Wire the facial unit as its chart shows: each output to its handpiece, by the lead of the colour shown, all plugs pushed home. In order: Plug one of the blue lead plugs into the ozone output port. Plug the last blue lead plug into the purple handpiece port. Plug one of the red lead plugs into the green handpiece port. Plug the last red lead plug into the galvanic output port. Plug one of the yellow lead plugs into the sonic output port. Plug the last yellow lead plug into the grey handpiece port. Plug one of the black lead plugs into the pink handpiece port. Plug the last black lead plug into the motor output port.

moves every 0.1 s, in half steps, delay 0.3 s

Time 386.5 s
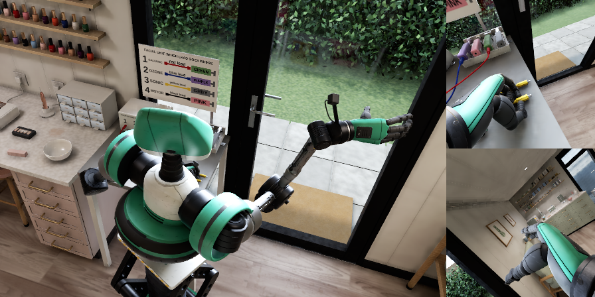C540 R624646468568505573572478434096t515488623i521606624m504606625r487607622l472604602e558732469 L487824567535593486472496404000t518463605i519443607m507456566r491460559l479461553e389769509

L494468501
L490444505500498500500t502481488i504519487m500499499r500499499l500499499
L483430510500494500500t502485491i504516490m500499498
L460432524498484500500t501490494i502512493r500499498l500499499
L436444542496474500500t502488494i503513493r500499499
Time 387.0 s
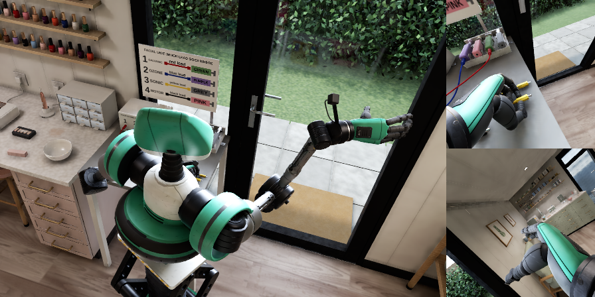C540 R624646468568505573572478434096t515488623i521606624m504606625r487607622l472604602e558732469 L486821567535593485472495404000t518463605i519443607m507455563r490459557l479459552e388768510

L421470556496464498500t502486492i501515491
L414492564496458498500t503483489i499516489m500500501e488496477
L410502567494456501500t503481488i504518488e494500482
L410502567494456501500t503479486i504520486e501504486
L410504567496456500500e505508489
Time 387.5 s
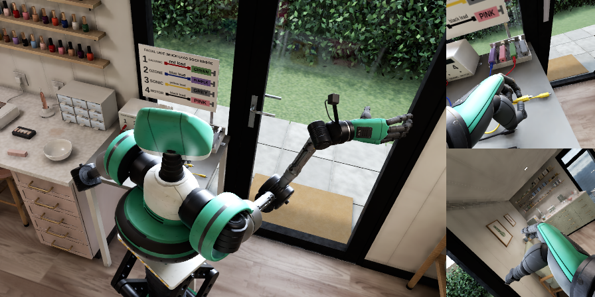C540 R624646468568505573572478434096t515488623i521606624m504606625r487607622l472604602e558732469 L474806576538592490491494401000t517464606i519443607m507454561r490457555l478458550e382764508

L410504567496456500500t504478485i505521485e508510497
L412502566496454500500t504478486e511510507
L412502566496454500500e511508513
L412502566496456502500e514506521
L412502564496456502500e515504527
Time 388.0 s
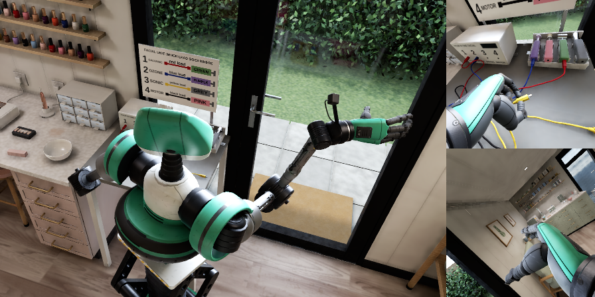C540 R624646468568505573572478434096t515488623i521606624m504606625r487607622l472604602e557732469 L449807594540592502531489405000t518464605i519443607m507454562r490457555l478458550e382765505

L412500566496456500500e515500533
L412502566496456500500e518498541
L416506566496452500500e523498548
L425512563496450500500e529496554
L448520551496454502500
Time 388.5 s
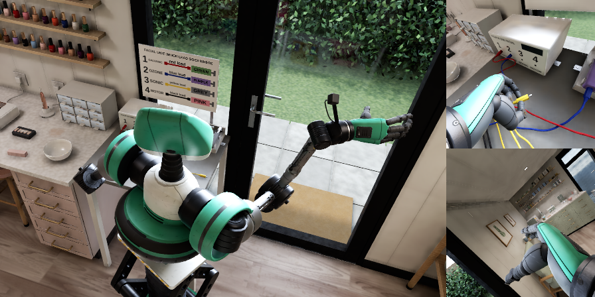C540 R624646468568505573572478434096t515488623i521606624m504606625r487607622l472604602e558732469 L426808612537592514566485427000t518464605i519443607m507454562r490457555l478458550e385766511

L473522539496460502500
L492524523498468502500
L501518514500476502500
L503512506t503479487i505520486
L502504502500496500500t502484491i504517490m500500499r499499500
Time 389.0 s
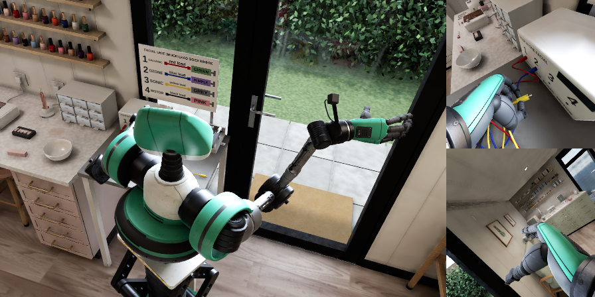C540 R624646468568505573572478434096t515488623i521606624m504606625r487607622l472604602e557732469 L409812628529593523590482461000t518464605i519443607m507454562r490457555l478458550e394765524

Lt502488494i503513493r499499499l500500499
Lt501490496i502511494
Lt501490495l501500500
Lm500500501r500500501l500500501
hold
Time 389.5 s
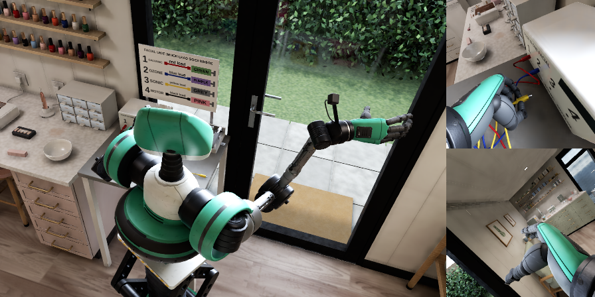C540 R624646468568505573572478434096t515488623i521606624m504606625r487607622l472604602e557732469 L409815630526593526594482471000t518464606i518443608m507454562r490457555l478458550e398766527

hold
L508500521498500500500
L514502545496498500500
L517500551496498502500t502488494i503512493
L514498541t502485492i503514491
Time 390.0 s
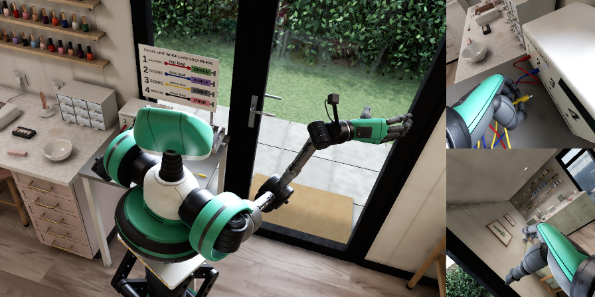C540 R624646468568505573572478434096t515488623i521606624m504606625r487607622l472604602e557732469 L409815630526593526594482471001t518465606i519443608m507454562r490457556l477458551e398766527

L509498529t502483491i503516490
L506498518500500500500t502484491
L503498508t501489495i502512493m500500499r500500499
Lt502488493
Lt502485492i501514492m500501500
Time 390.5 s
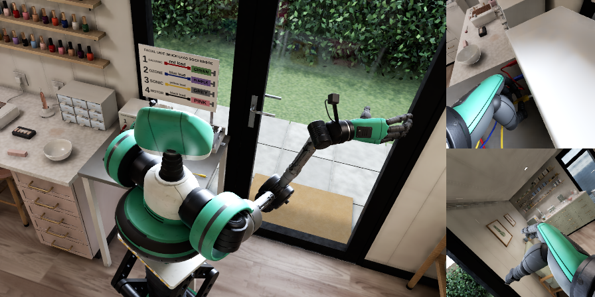C540 R624646468568505573572478434096t515488623i521606624m504606625r487607622l472604602e557732469 L413815641525594524595482473000t517464606i519443608m507454562r490457556l477458551e407762538

L504498504t502483490i499516489m500500501
Lt503481488i501518487m500500501r500500501
Lt504479487i503520486
Lt505477485i505522484
Li505522484
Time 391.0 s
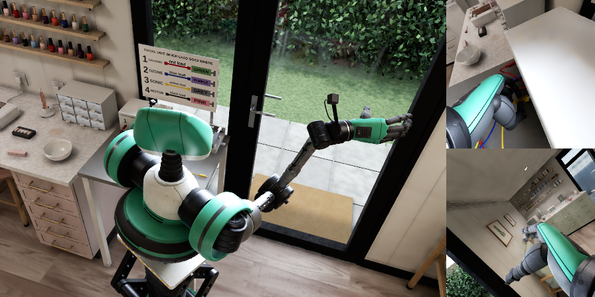C540 R624646468568505573572478434096t515488623i521606624m504606625r487607622l472604602e557732469 L412815641525594524595482473000t516464606i519443608m507455562r490457555l477458551e408762538

hold
L505498506498492498500
L509498509495484494500
L509498513495482494500
L510500517498484496500
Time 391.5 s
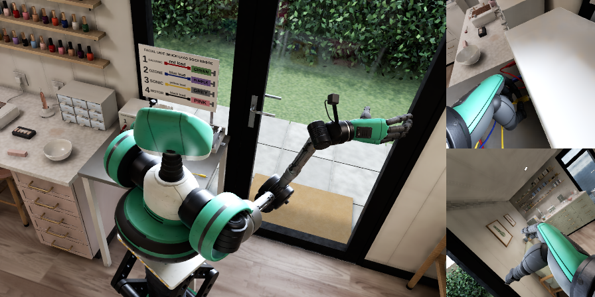C540 R624646468568505573572478434096t515488623i521606624m504606625r487607622l472604602e557732469 L413815641525594524595482473000t516464606i518443608m507455563r490457556l477458551e408762539

L510498517498492498500
L510494517
L507498515
L507500513
hold
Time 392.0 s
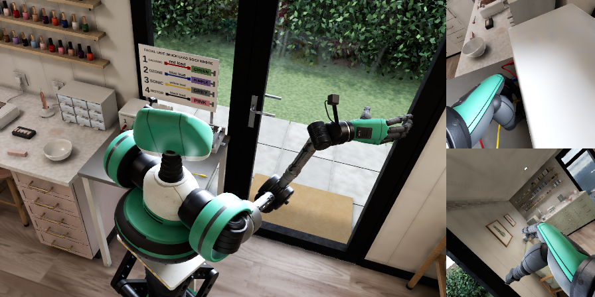C540 R624646467568504573572478434096t515488623i521606624m504606625r487607622l472604602e557732469 L414815643525594524597478486000t514463606i518443608m507455563r490457556l477458551e414759543

hold
hold
L503500508504510502500t504487493i503513492
L500502502506520503500t500499500i500502500
L498502500504520504500t500501500i500499500
L498504500502514504500t500502500i500499500
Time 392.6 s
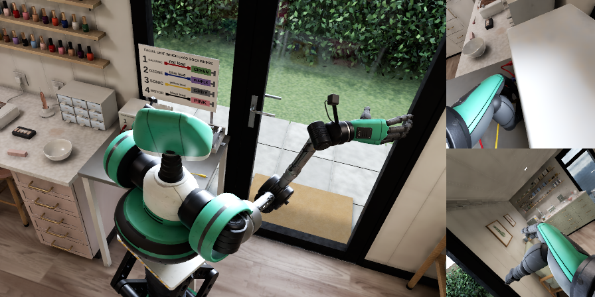C540 R624646467568504573572478434096t515488623i521606624m504606625r487607622l472604602e557732469 L414815643524594523597478486000t513463605i518443608m507455563r490457556l477458551e415758544

L498504498t500502500i500499499
Lt500503501i500498500
L500502498500502500500t501508501i499492500m500501504r500501502l501502502
Lt503508501i499493500m500501506r500500504l501501503
Lt503505500m500500506r500501504l501502505
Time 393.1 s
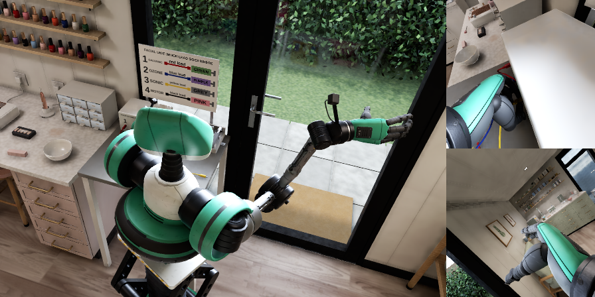C540 R624646468568505573572478434096t515488623i521606624m504606625r487607622l472604602e558732469 L414815643525594524595482473003t513466606i518441608m507455563r490457556l477458551e410761541

L500498500t503500500m500500506r500503504l500501503
Lm500501505r500502504l501502503
L498490496m500501504r500501505l501501503
L495472490t500499500r500499503
L502454478500504500500r500500502e464500481
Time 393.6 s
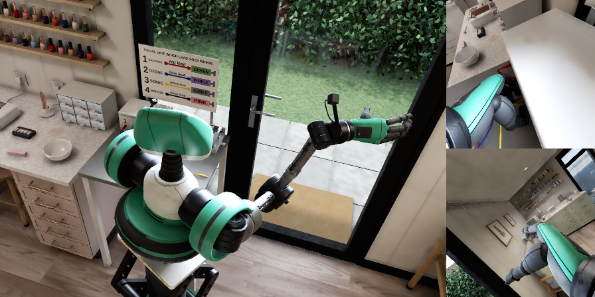C540 R624646468568505573572478434096t515488623i521606624m504606625r487607622l472604602e557732469 L414815643525594524594482472014t517474607i517434608m507456570r490459561l478460555e410761540

L516444460502514500500r500500501l500500502
L539454444504526500500i500501500
L562476434504540500500l500500501
L578498431504548500500
L584506430504550500500
